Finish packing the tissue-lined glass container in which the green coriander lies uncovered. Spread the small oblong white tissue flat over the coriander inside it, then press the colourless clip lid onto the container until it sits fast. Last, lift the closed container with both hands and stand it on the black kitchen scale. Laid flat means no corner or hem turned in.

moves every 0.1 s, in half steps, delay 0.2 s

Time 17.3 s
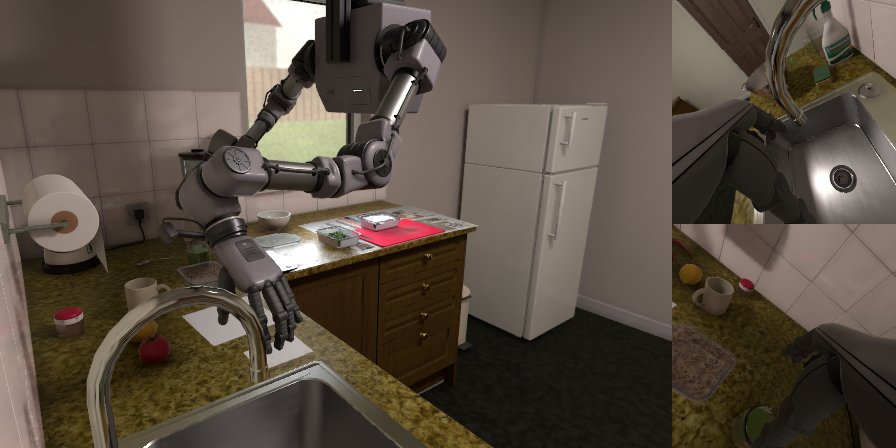C516 R385586611500600500419500441096t515488623i526605624m505606625r484606622l460602603e448503685 L465586399498600497423500564096t515512623i526395624m505394625r484394622l460398603e513534467

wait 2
Rr501490501l500498501
Rr504458494l505476507
Rr505437467l511447495
Rr504449447l512440467
Rr501477457l507461453
Rr500496479l502489466
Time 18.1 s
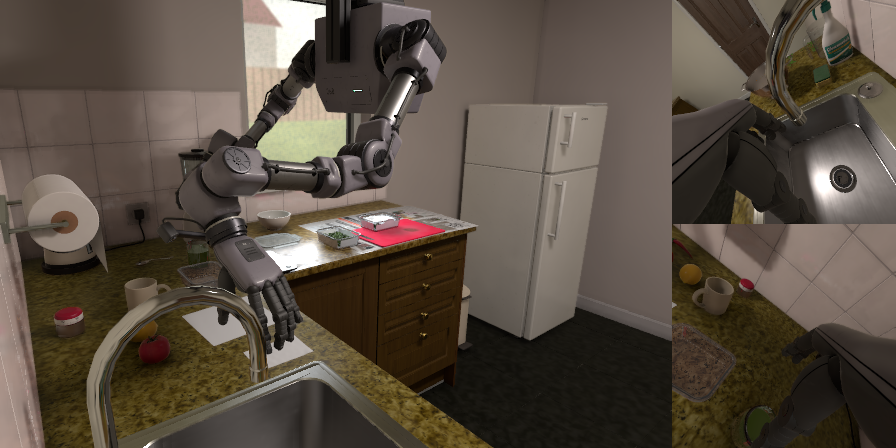C516 R385586611500600500419500441096t515488623i526605624m505606625r488563614l466575610e448503685 L465586399498600497424500564096t515512623i526395624m505394625r484394622l460398603e513534467

Rr500499493l499502485
Rr500500495l500501494
R495498496499502503500t500503501i500497501m500496500r500501496l500500496 L500496504498502501500
R487494487501504509500t500507501i499493501m500493500 L500490512493502504500
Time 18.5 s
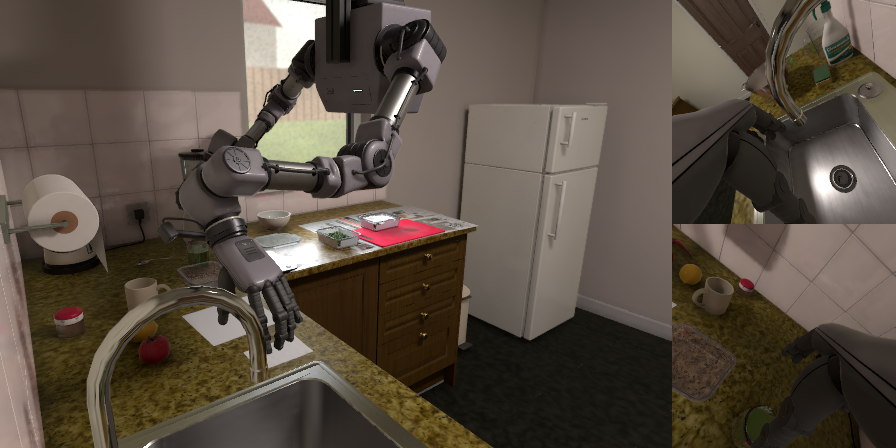C516 R385586611500600500419500441096t515488623i526605624m505606625r489539570l473537563e448503685 L465586399498600497424500564096t515512623i526395624m505394625r484394622l460398603e513534467

R479486473499508514500t500510501i499490501m500490500 L503484520489504509500
R470480459498510520500t500511501i499490500m500489500 L503478528486508511500
R469476442498512520500t500510500i499490500m500489500 L504472537482510513500
R476474423499510517500t500511500i499490500m500489500 L503468543479510515500
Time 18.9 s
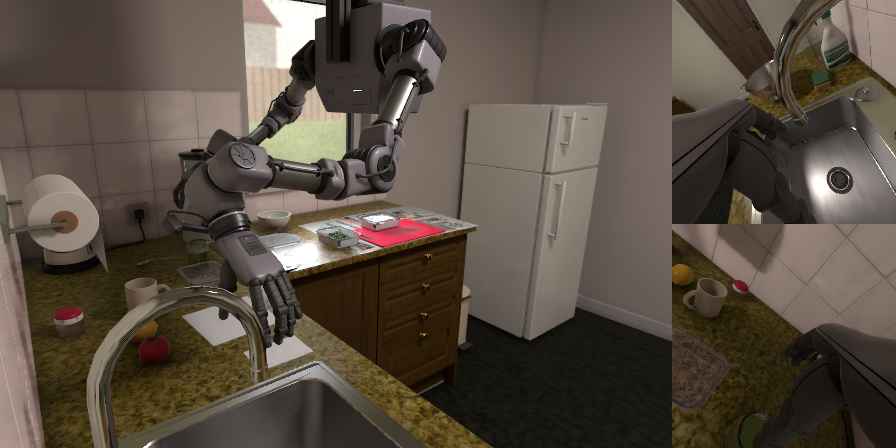C516 R382585608494600500417495444089t515495624i525598626m505599625r489540566l473537560e454514683 L465584401494600493425500566096t515512623i526395624m505394625r484394622l460398603e516538470

R486472412497506511500t500501500i500501500m500499500 L503466540479510515500
R491468409494502506500t500513500i500494500m500493499r500500499l500500499 L503466543478510518500
R497466411495498503500t500501500i500499500m500498500r500499500l500501500 L503466543478510518500
R503466416496496500500t500503499m500495500r500500501l500500501 L501468544480510517500
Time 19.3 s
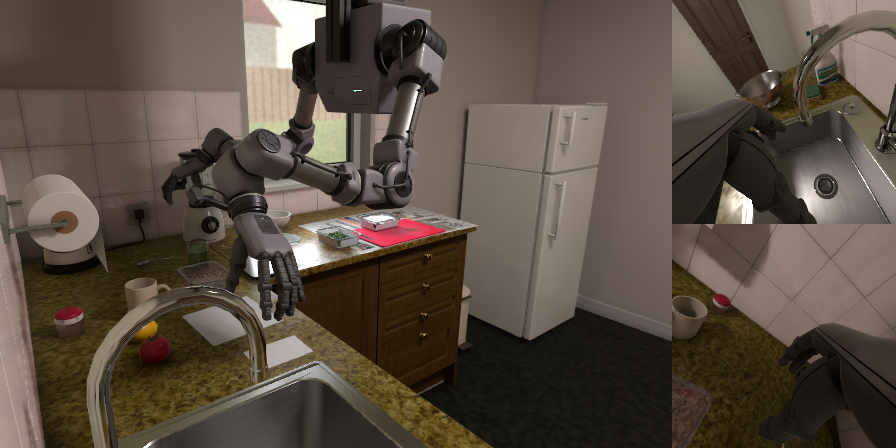C516 R376580593483599499415485450067t515506625i524587626m505587625r489540566l473537560e465543662 L465577409483596480430503571096t515512623i526395624m505394625r484394622l460398603e526547478

R504462415494494501500t500500499i500498500r500500501l500500501 L500466542479510515500
R507458416493492500500t501515499i500493500m500493499r500501499l500500499 L502468541477510516500
R509458419494490499500t500501500i500500499m500499500r500500499l500500499 L503470540479510515500
R511460425494490499500t500499500i500500499 L503472536482510516500
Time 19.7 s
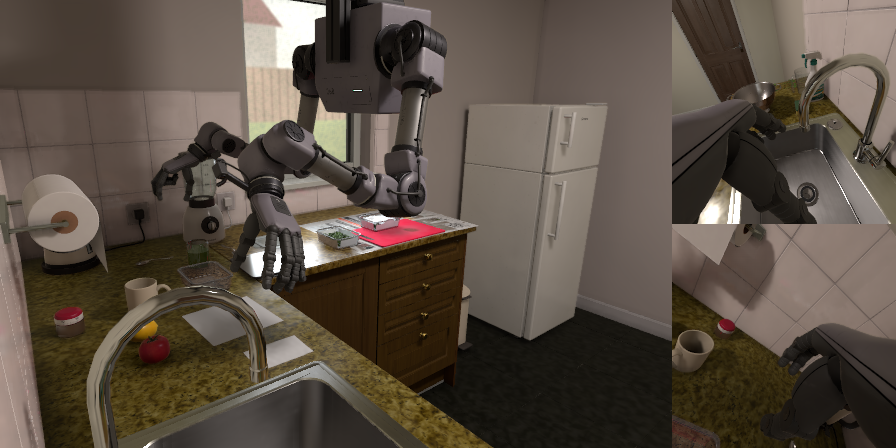C516 R376572575482598494417481448060t515510624i524586626m505584625r489540566l473538560e467557635 L465570418469589466435506575096t515512623i526395624m505394625r484394622l460398603e535554488

R507466439494492499500t499493501r500500501l500500501 L502476527484508512500
R506476456496494500500t500497500i500499500 L502484522489506509500
R503486475m500501500 L499492514494502506500
hold
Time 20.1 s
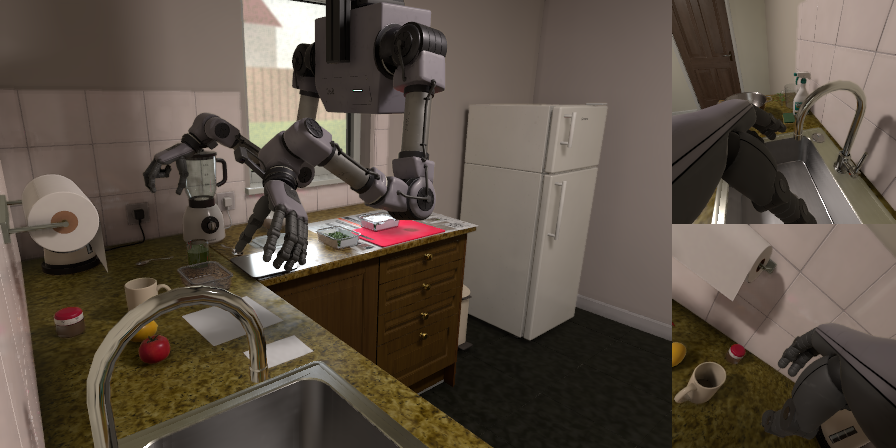C516 R378564559483598489420480443056t515512624i524583625m505582625r489540566l473538559e467560613 L465563425458580457439510579096t515512623i526395624m505394625r484394622l460398603e541558497

hold
hold
hold
B499502500
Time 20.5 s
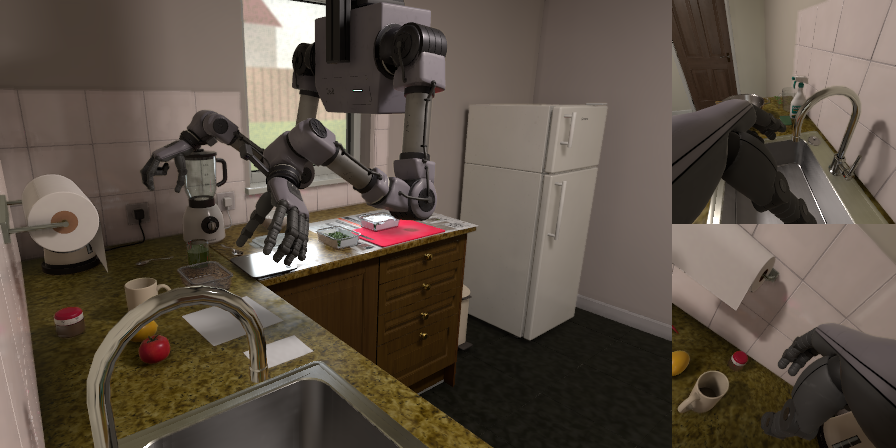C516 R379562555483598488421479443057t515511624i524583625m505583625r489540566l473538560e467560608 L465562427455577455440511579096t515512623i526395624m505394625r484394622l460398603e542558500

B497508500
B494517500
B490525500
B487533500
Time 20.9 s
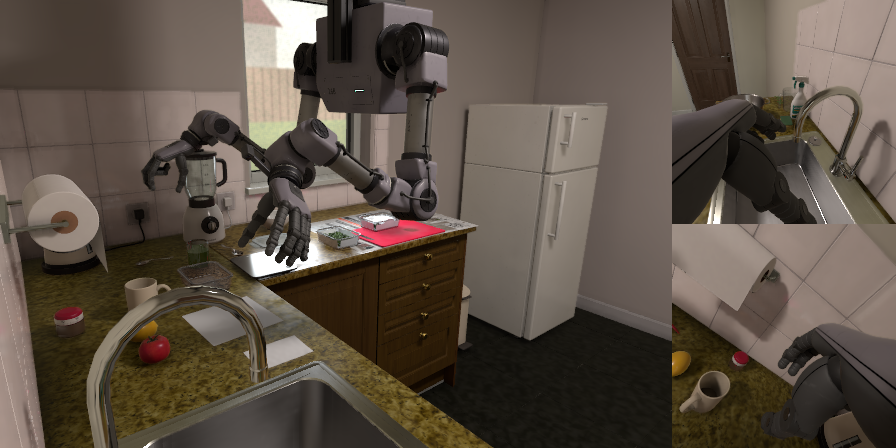C516 R380562554483598488421479443057t515511624i524583625m505583625r489540566l473538560e468560607 L467562426455577455440511579096t515512623i526395624m505394625r484394622l460398603e544558499

B484540500
B482547500
B480552500
B478557501
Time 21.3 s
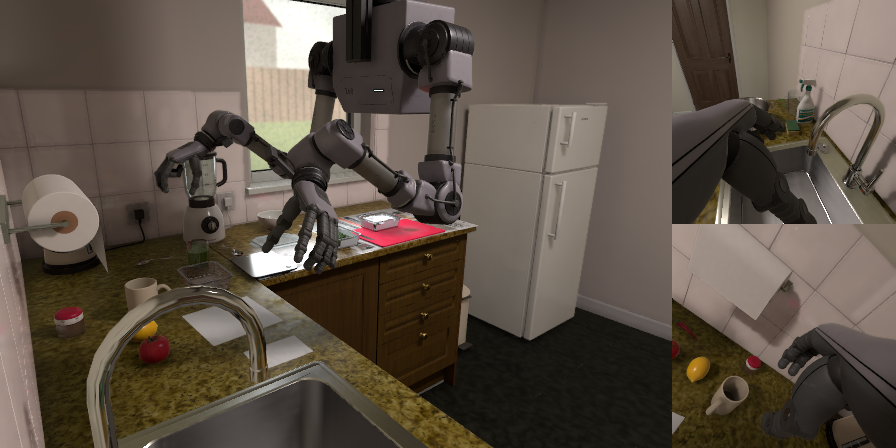C516 R394562546483598488421479443057t515511624i524583625m505583625r489540566l473538560e480560600 L480562417455577455439511579096t515512623i526395624m505394625r484394622l460398603e555558491

B476561501
B475565500
B474566500
B474567500
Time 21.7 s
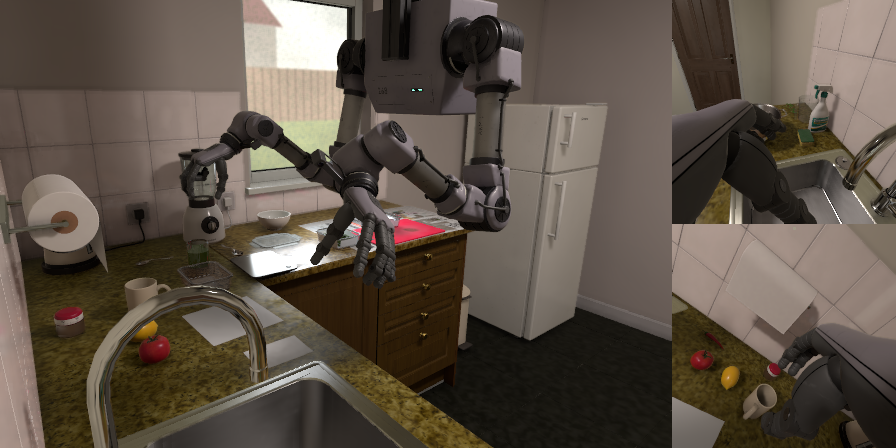C516 R416562531483598488421479442057t515511624i524583625m505583625r489540566l473538560e501560586 L503562402455577455439511579096t515512623i526395624m505394625r484394622l460398603e577558478

B474566500
B475565500
B476562501
B477561501
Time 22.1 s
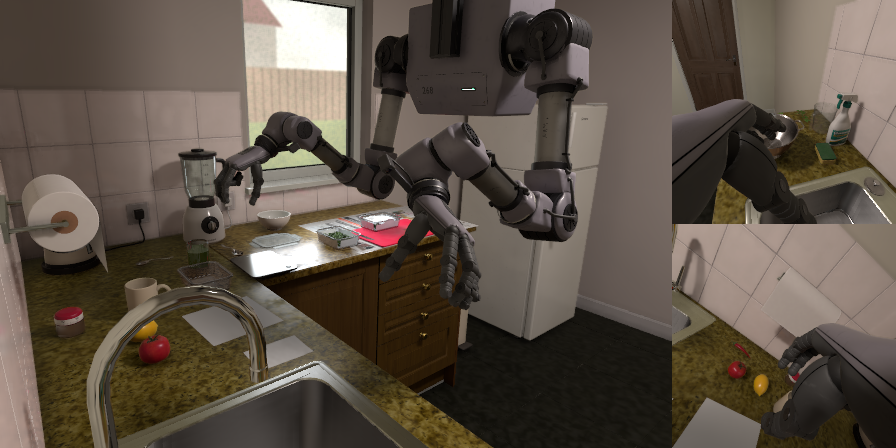C516 R442562515483598488421479442057t515511624i524583625m505583625r489540566l473538560e527560569 L529562386455577455439511579096t515512623i526395624m505394625r484394622l460398603e603558461

B478557500
B480550500
B483544500
B485537500
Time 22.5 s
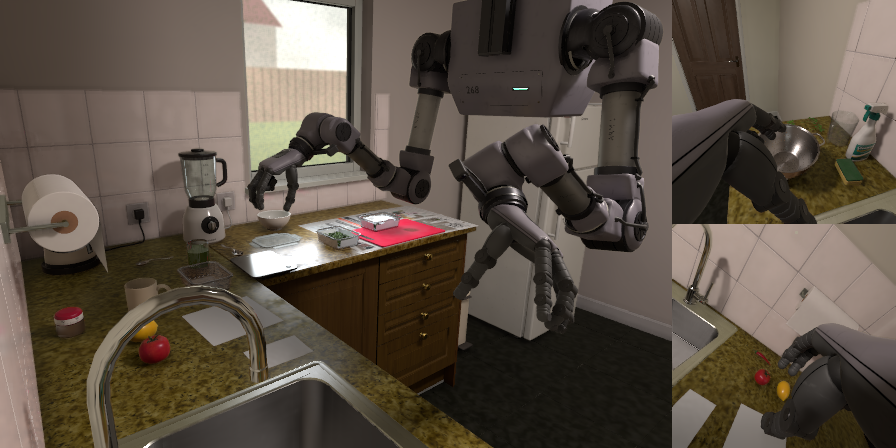C516 R465562500483598488421479442057t515511624i524583625m505583625r489540566l473538560e550560554 L551562371455577455439511579096t515512623i526395624m505394625r484394622l460398603e626558446

B489529500
B492522500
B495514500
hold
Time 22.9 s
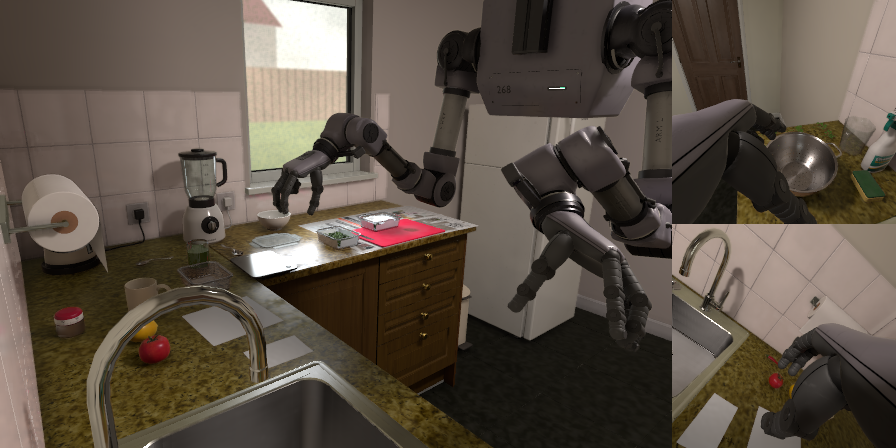C516 R478562492483598488421479442057t515511624i524583625m505583625r489540566l473538560e565560545 L565562363455577455439511579096t515512623i526395624m505394625r484394622l460398603e641558437

hold
hold
hold
hold
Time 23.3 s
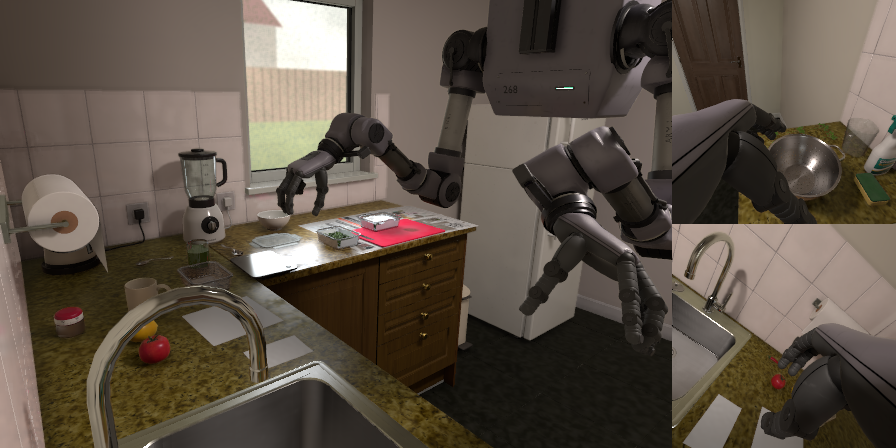C516 R480562490483598488421479442057t515511624i524583625m505583625r489540566l473538560e568560543 L567562362455577455439510579096t515512623i526395624m505394625r484394622l460398603e644558435

hold
hold
L498494497497500502500
L496486490490502504500
L494476483484502505500
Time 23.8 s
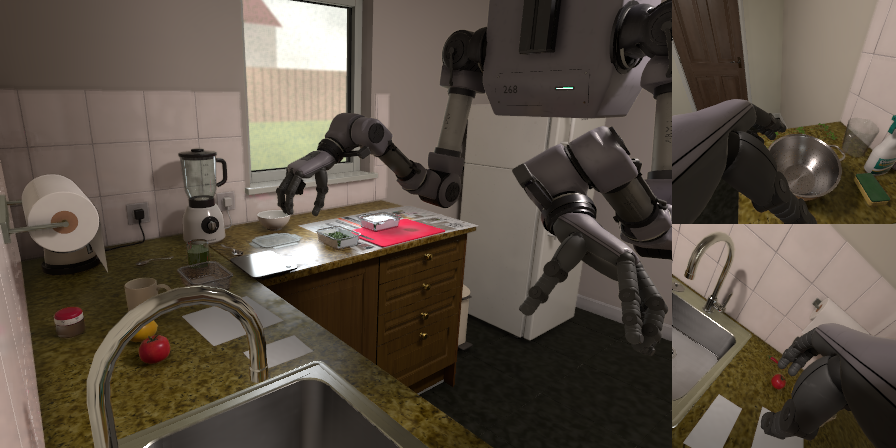C516 R480562490483598488421479442057t515511624i524583625m505583625r489540566l473538560e568560543 L567562362455577455439511579096t515512623i526395624m505394625r484394622l460398603e644558435

L491466477478504506500
L487454475472506508500
L485440472464508510500
L482430474461510512500
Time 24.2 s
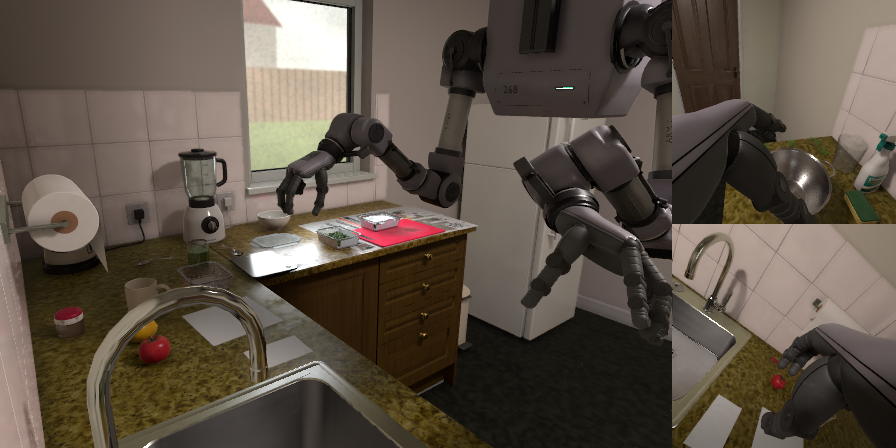C516 R480562490483598488421479442057t515511624i524583625m505583625r489540566l473538560e568560543 L565556357451569447441518578096t515512623i526395624m505394625r484394622l460398603e644558435

L479418478453512512500
L477410486449516512500
L475402494446520512500
L474398507442522509500
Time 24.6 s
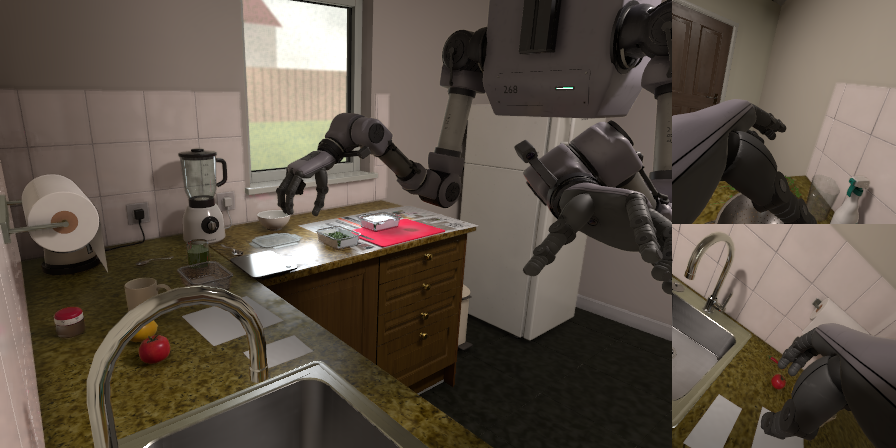C516 R480562490483598488421479442057t515511624i524583625m505583625r489540566l473538560e568560543 L560539352441546433445538574096t515512623i526395624m505394625r484394622l460398603e645558435

L469396522439526507500
L464398541437532504500
L462406554436534499500
L462418568438536494500
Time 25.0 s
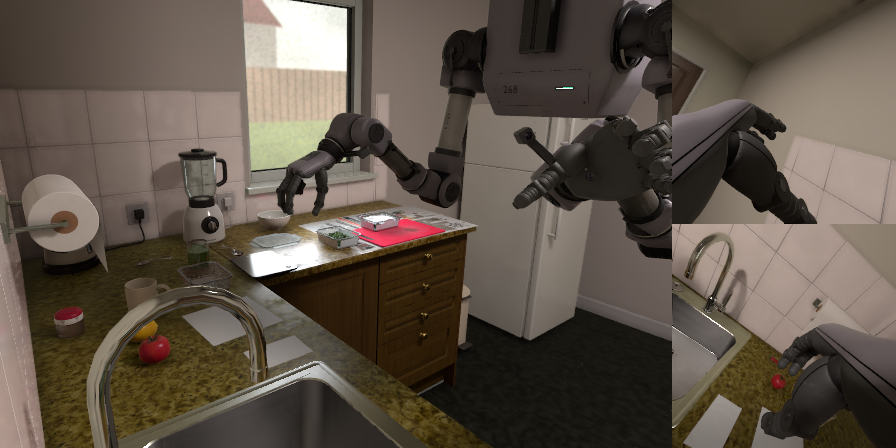C516 R480562490483598488421479442057t515511624i524583625m505583625r489540566l473538560e568560543 L554516354427513433454564562096t515512623i526395624m505394625r484394622l460398603e646558435

L460434581439540488500
L460448592438542484500
L461470594441540477500
L462490591445540471500e500498500
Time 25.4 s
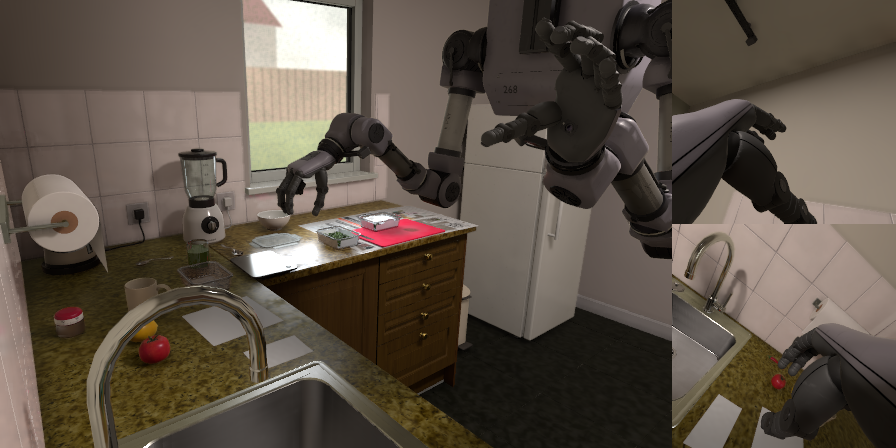C516 R480562490483598488421479442057t515511624i524583625m505583625r489540566l473538560e568560543 L545499370411492454473589536096t515512623i526395624m505394625r484394622l460398603e648558434

L464510587448538461500
L470532577454534455500
L478552563458530451500
L488566545465524446500
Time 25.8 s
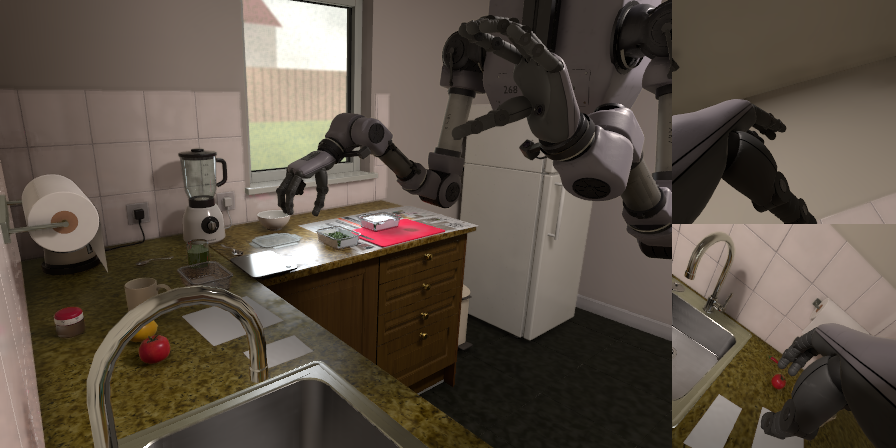C516 R480562490483598488421479442057t515511624i524583625m505583625r489540566l473538560e568560543 L537499390402502482502600502096t515512623i526395624m505394625r484394622l460398603e647559435

L498574532471516445500
L507578519477512444500
L515578505482506443500
L523574495485502446500
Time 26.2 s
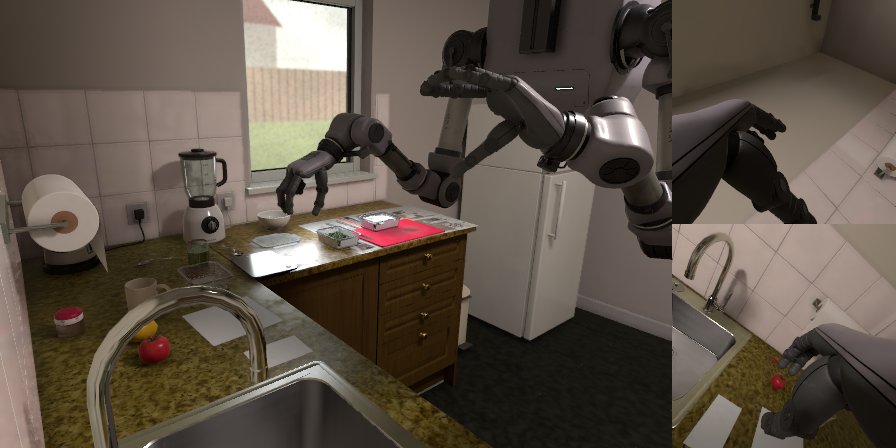C516 R480562490483598488421479442057t515511624i524583625m505583625r489540566l473538560e568560543 L535514400407537492538589475096t515512623i526395624m505394625r484394622l460398603e647558434

L530568491489498451500
L536560485491494454500
L534552484494492459500
L533542485495492465500
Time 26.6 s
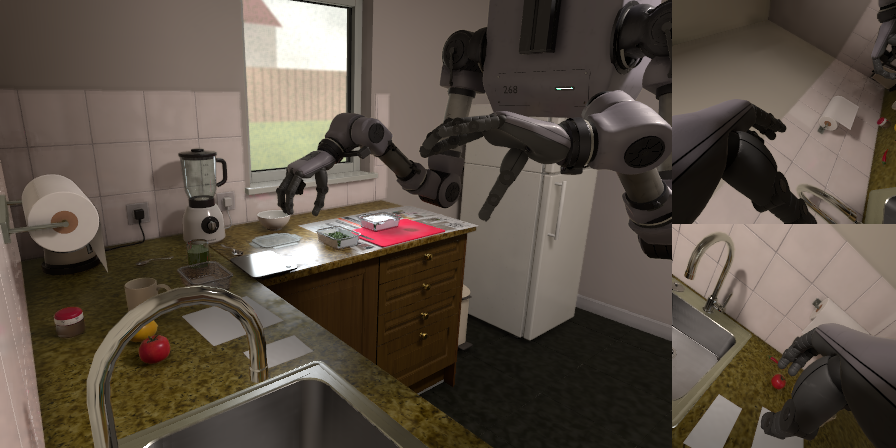C516 R480562490483598488421479442057t515511624i524583625m505583625r489540566l473538560e568560543 L541531398427567487567566467096t515512623i526395624m505394625r484394622l460398603e646558434

L531534486497492472500
L523524488498494478500
L518516491500496484500
L511508495499496491500
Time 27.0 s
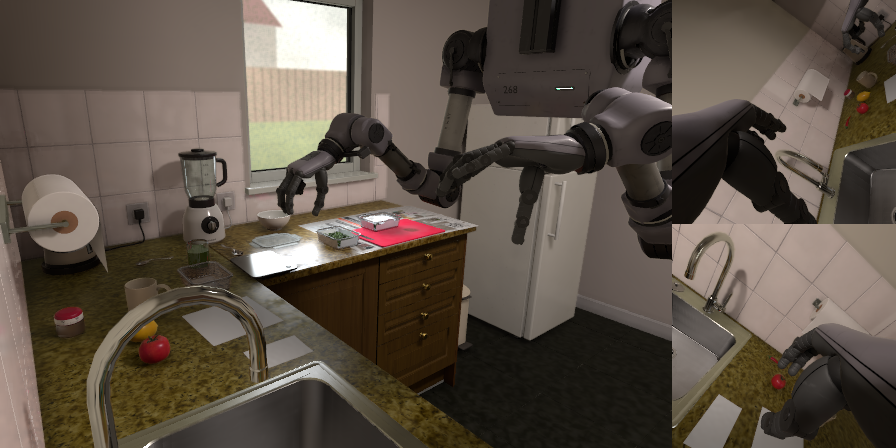C516 R480562490483598488421479442057t515511624i524583625m505583625r489540566l473538560e568560543 L549540395446582481583547470096t515512623i526395624m505394625r484394622l460398603e646558433

L506504499500498496500
L500500500
hold
hold
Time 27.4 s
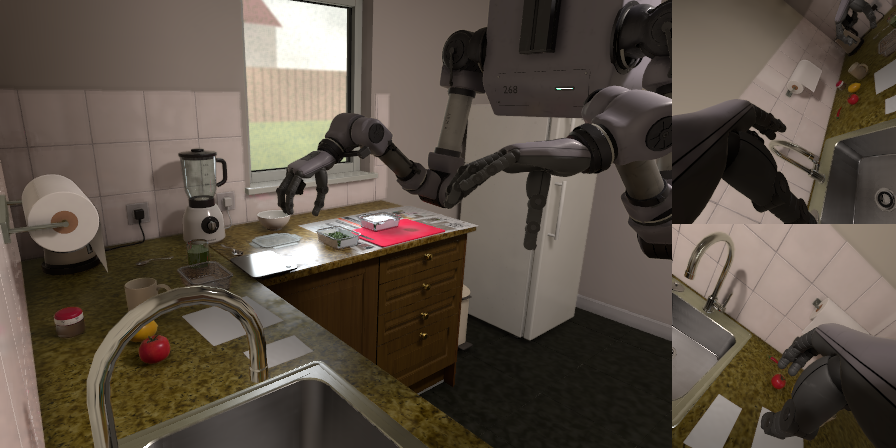C516 R480562490483598488421479442057t515511624i524583625m505583625r489540566l473538560e568560543 L551542394452585480586542472096t515512623i526395624m505394625r484394622l460398603e646558433

hold
R500504500 L500504500
R500514500e500512500 L500514500e502512499
R500524500e500526500 L500524500e500526500
R500534500e499536498 L500534500e499536498
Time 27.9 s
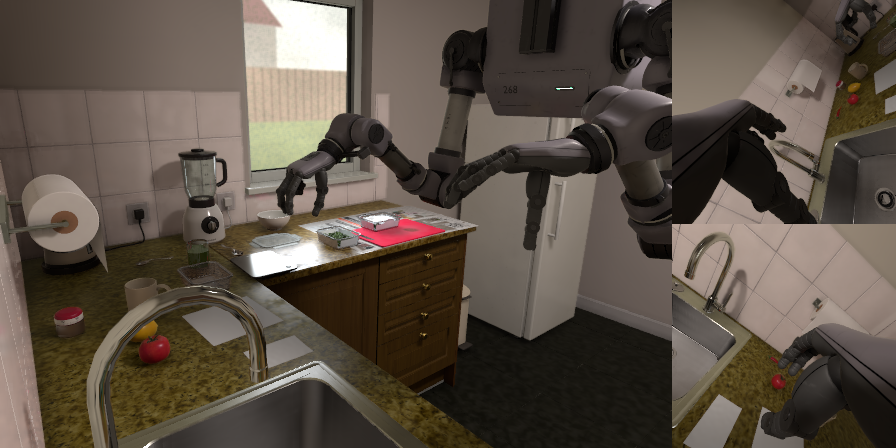C516 R480562490483598488421479442057t515511624i524583625m505583625r489540566l473538560e568560543 L551542394452585480586542472096t515512623i526395624m505394625r484394622l460398603e646558433

R500538500e500540500 L500540500e500540500
R500550500e504544502 L500550500e504544502
R500554500e504544502 L500552500e505544504
R500548500e504542502 L500548500e502542503
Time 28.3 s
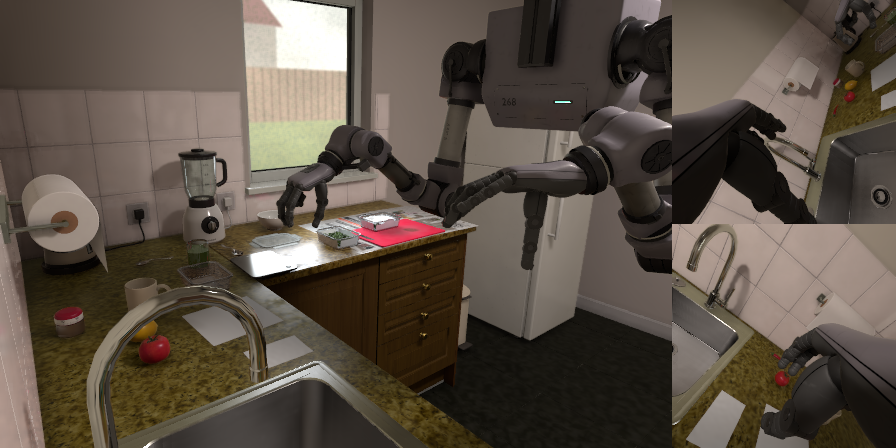C516 R480570490483598488421479442057t515511624i524583625m505583625r489540566l473538560e569567543 L551550394452585480586542471096t515512623i526395624m505394625r484394622l460398603e646565433

R500544500e503542501 L500546500e501542502
R500538500e500542500 L500540500e499542498
R500538500e499542498 L500540500e499542498
R500542500e500544500 L500542500e500542500
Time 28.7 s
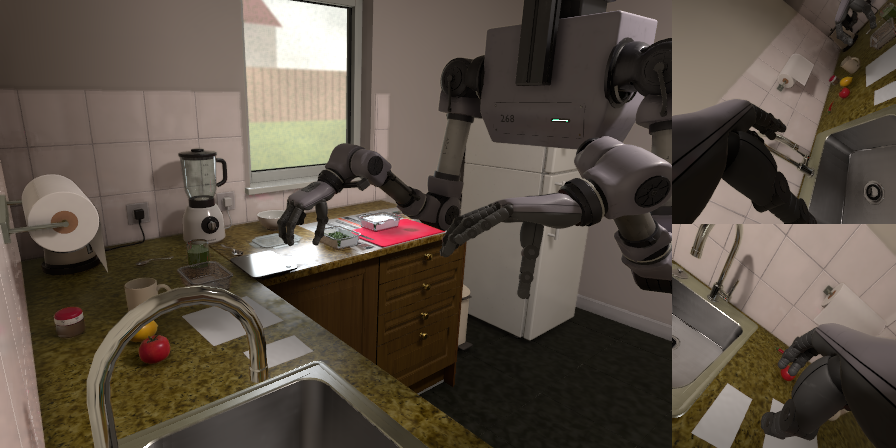C516 R480581490483598488421479442057t515511624i524583625m505583625r489540566l473538560e569576543 L551561394452585480586542471096t515512623i526395624m505394625r484394622l460398603e647574434

R500542500e500542500 L500540500e500542500
R500542500e500540500 L500540500e500540500
R500540500e500542500 L500542500e500542500
R500542500e500542500 L501544502e500542500
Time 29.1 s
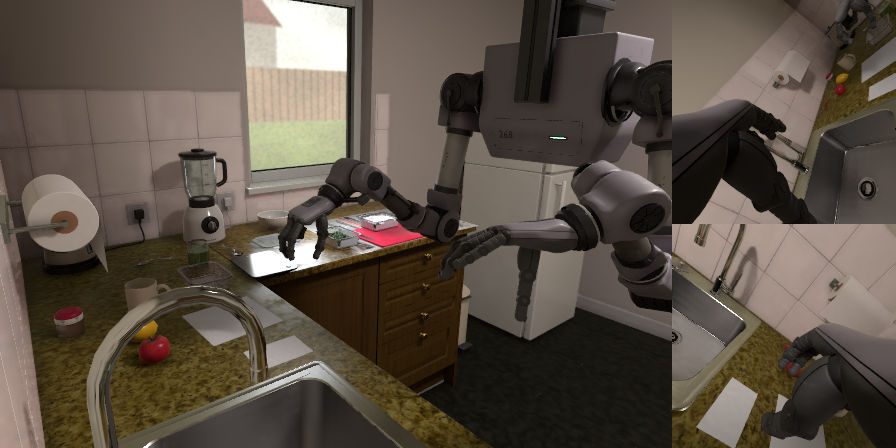C516 R480589490483598488421479442057t515511624i524583625m505583625r489540566l473538560e569585543 L551569394452585480586542471096t515512623i526395624m505394625r484394622l460398603e646583434

R500540500e500542500 L500540500e499542498
R500542500e500542500 L500540500e499542498
R500540500e500542500 L500540500e500542500
R500542500e500542500 L500542500e500542500
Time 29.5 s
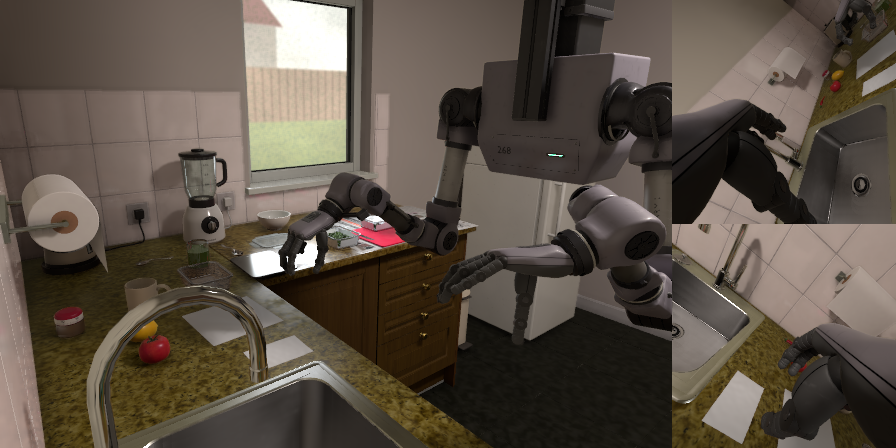C516 R480598490483598488421479442057t515511624i524583625m505583625r489540566l473538560e569594543 L551578394452585480586542472096t515512623i526395624m505394625r484394622l460398603e646592434

R500540500e500542500 L500540500e499542498
R500540500e500542500 L500540500e499542498
R500542500e500542500 L500542500e500542500
R500542500e500542500 L500542500e500542500
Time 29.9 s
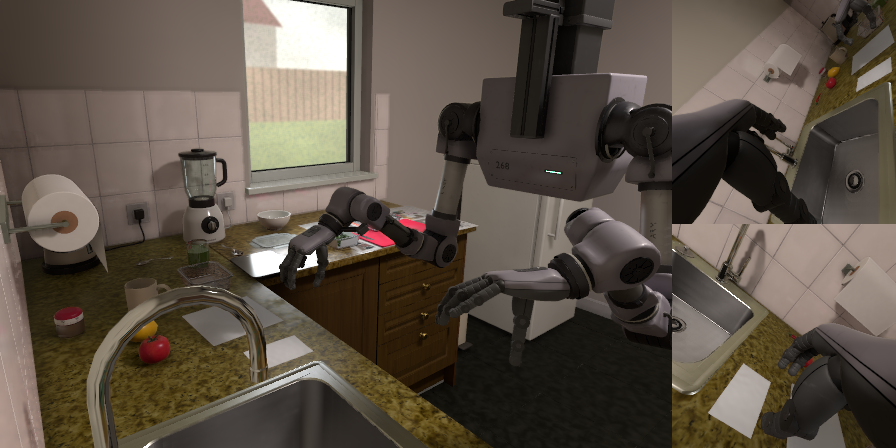C516 R480607490483598488421479442057t515511624i524583625m505583625r489540566l473538560e569603543 L551587394452585480586542471096t515512623i526395624m505394625r484394622l460398603e646601434

R500542500e500542500 L500542500e500542500
R500536500e497542499 L500536500e498542497
R500530500e493542497 L500530500e496540493
R500518500e495528496 L500518500e497528495
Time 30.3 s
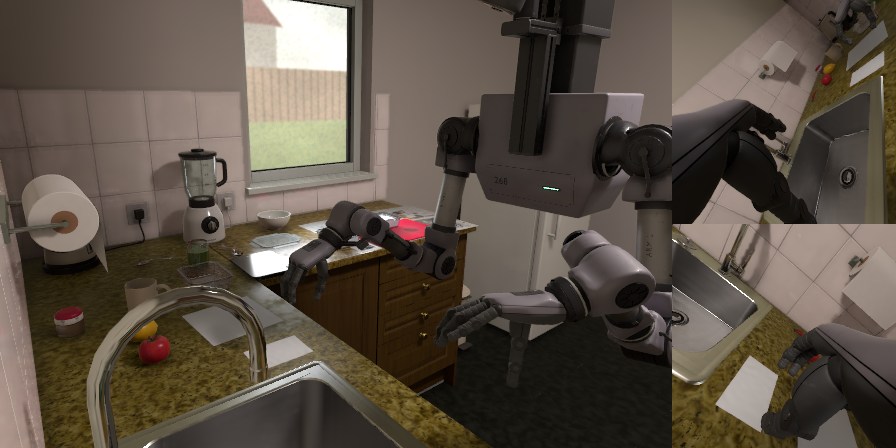C516 R480616490483598488421479442057t515511624i524583625m505583625r489540566l473538560e569612543 L551596394452585480586542472096t515512623i526395624m505394625r484394622l460398603e646610434

R500508500 L500508500
hold
hold
hold
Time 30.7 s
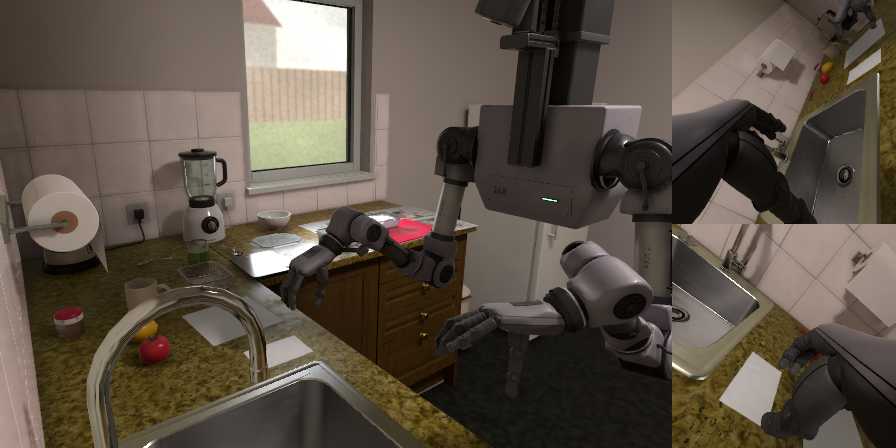C516 R480619490483598488421479442057t515511624i524583625m505583625r489540566l473538560e568618543 L551599394452585480586542471096t515512623i526395624m505394625r484394622l460398603e646616433

hold
R496514498504500495500
R493526493508500490500
R488540488511500484500
R484550486514502480500
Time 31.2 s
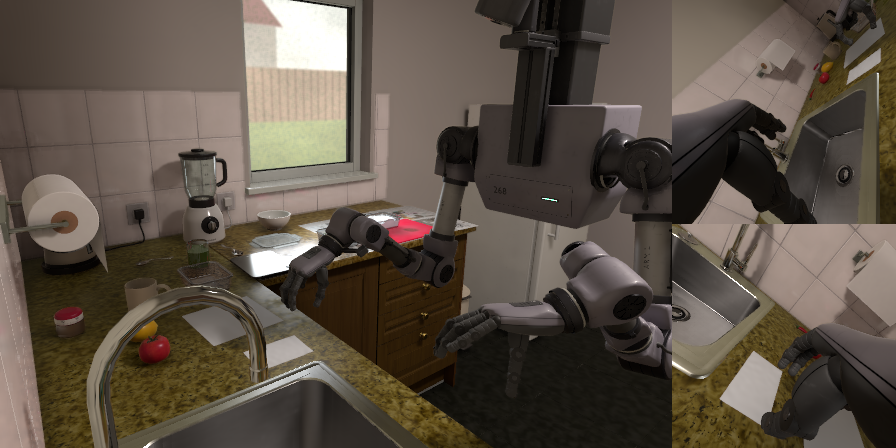C516 R480620490484598489421481442057t515511624i524583625m505583625r489540566l473538560e568617542 L551599394452585480586542472096t515512623i526395624m505394625r484394622l460398603e646616433

R484554486515502479500
R484554486515502479500
R488542488513500483500
R491530494509500488500
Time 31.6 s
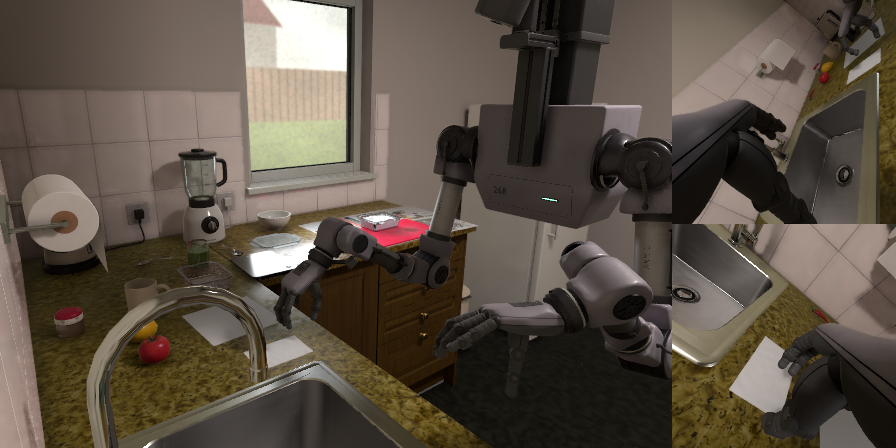C516 R477630488498600498419497442057t515511624i524583625m505583625r489540566l473538560e563616536 L551599394452585480586542472096t515512623i526395624m505394625r484394622l460398603e646616433

R496516498
hold
hold
R502500499500500500500
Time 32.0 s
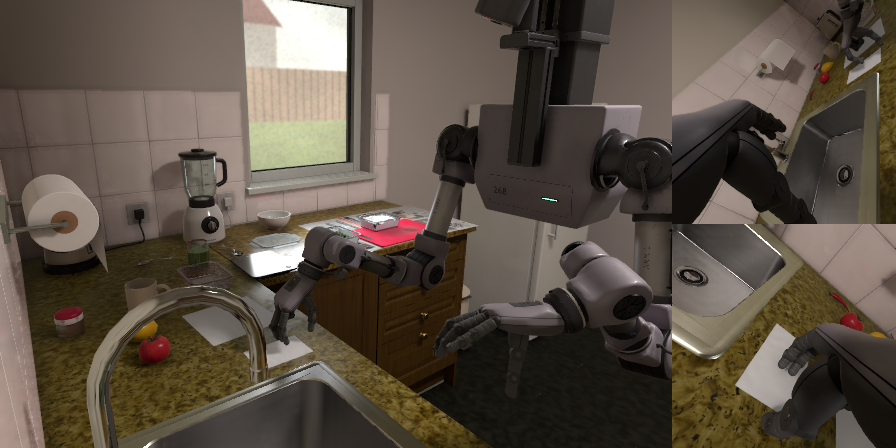C516 R476637486507600505419509442057t515511624i524583625m505583625r489540566l473538560e559614533 L551599394452585480586542472096t515512623i526395624m505394625r484394622l460398603e646616433

hold
R500504500
R498508501
R500512500
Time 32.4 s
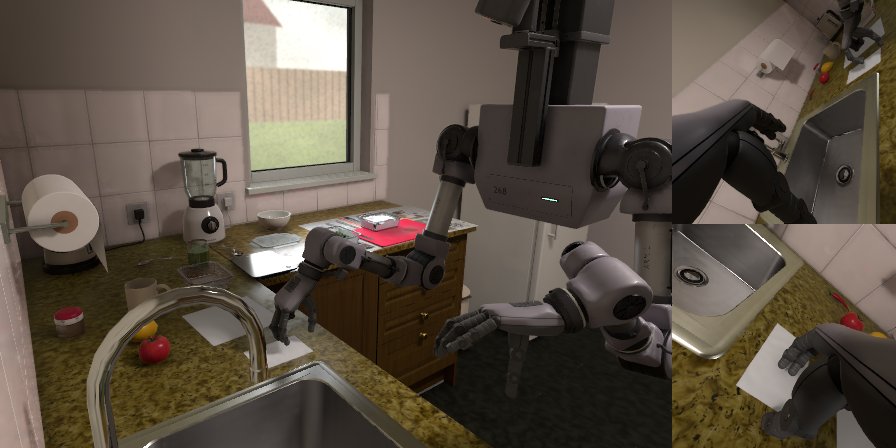C516 R476637486507600505419509442057t515511624i524583625m505583625r489540566l473538560e559614533 L551599394452585480586542472096t515512623i526395624m505394625r484394622l460398603e646616433

R500512500
R500510500
R500508500
R500510500
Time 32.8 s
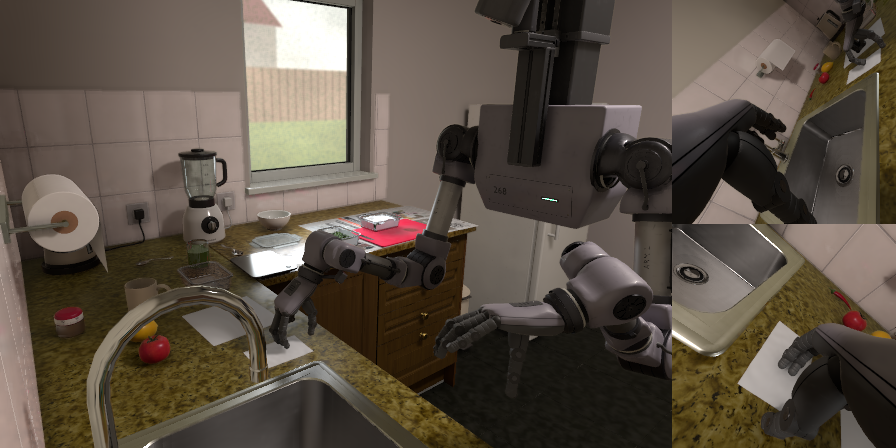C516 R476639486507600505419509442057t515511624i524583625m505583625r489540566l473538560e559615533 L551599394452585480586542471096t515512623i526395624m505394625r484394622l460398603e646616433

R500510500
R500510500
R500512500
R501500502
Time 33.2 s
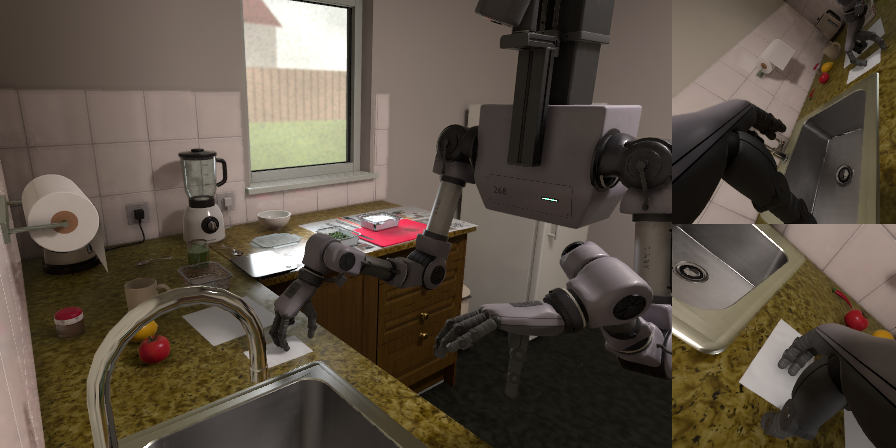C516 R476641486507600505419508442056t515511624i524582625m505582625r489540566l473538560e560615533 L551599394452585480586542472096t515512623i526395624m505394625r484394622l460398603e646616433

Ri500503501m500502501
hold
R500500500i500501500
hold
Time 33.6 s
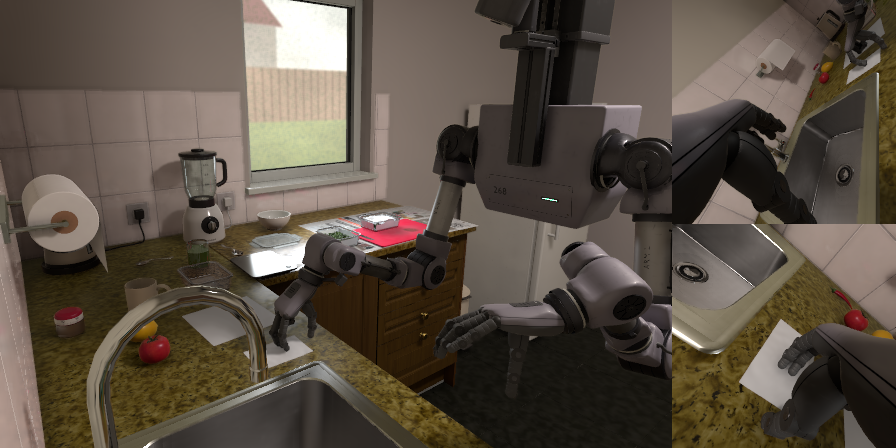C516 R476641486507600505419508442057t515511624i524583626m505583625r489540566l473538560e560615533 L551599394452585480586542472096t515512623i526395624m505394625r484394622l460398603e646616433

hold
R505502504
R512502509
R521502515
R531502521
R537502526
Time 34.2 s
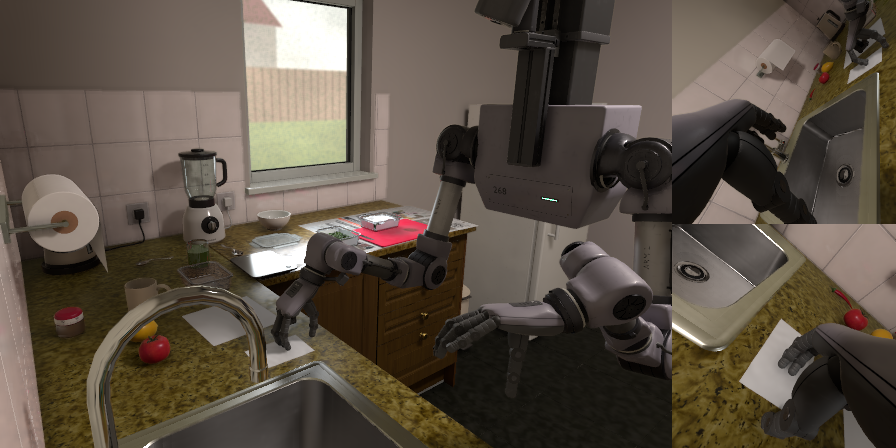C516 R477641488507600505419508442057t515511624i524583625m505583625r489540566l473538560e561615534 L551599394452585480586542471096t515512623i526395624m505394625r484394622l460398603e646616433

R540502527
R542502530m500499500
R544502529
R542502530
